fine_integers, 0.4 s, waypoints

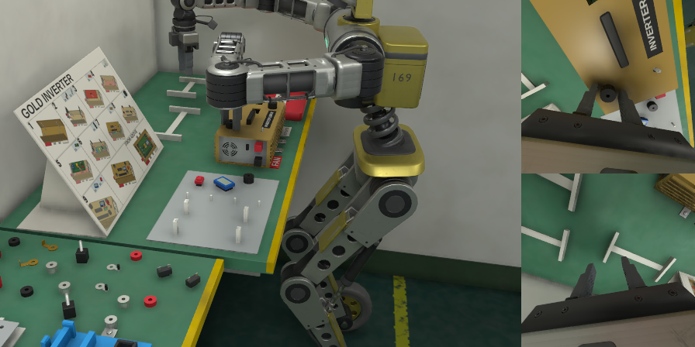R 511 -252 136, 0 0 -100, -48 87 0, 47. L 348 35 92, 0 0 -100, -69 73 0, 38. Base. Camera 226 1440 710, 2 -88 -48, -100 -4 3
51118,-25178,13642,-7857,30396,70,4662,34844,3499,9170,-11597,29179,16,3829,0,0,0

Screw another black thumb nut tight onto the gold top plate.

51124,-25157,13627,-7859,30396,68,4662,34790,3454,9101,-19731,24456,-80,3829,72,-1,2
